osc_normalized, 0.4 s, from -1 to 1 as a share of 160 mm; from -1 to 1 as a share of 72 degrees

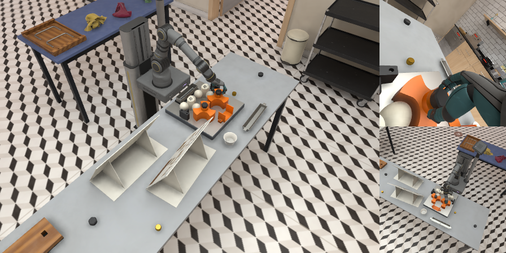R 505 46 134, 1 -2 -100, 85 52 0, 44, tips 13 11 105, 20 68 105, 5 68 105. Base. Camera 1196 -1126 1334, -41 52 -75, 78 62 1

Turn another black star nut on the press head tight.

[0.001, 0.001, 0.001, -0.008, -0.002, 0.634, -0.09, 0.000, 0.000, 0.000, 0.000, 0.000, 0.000, 0.000, 0.000, 0.000, 0.000, 0.000, 0.000]
